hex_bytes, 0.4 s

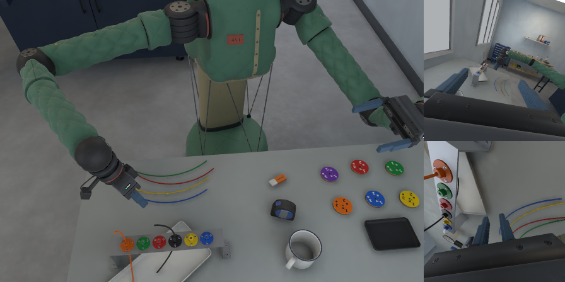R -203 828 438, 41 90 -14, -65 40 65, 22. L 380 587 506, -97 7 -24, -24 -8 97, 110. Camera 942, 0 78 62, 100 0 0

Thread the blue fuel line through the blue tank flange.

73E8878A98496DBB7ECC0800800800800800800000
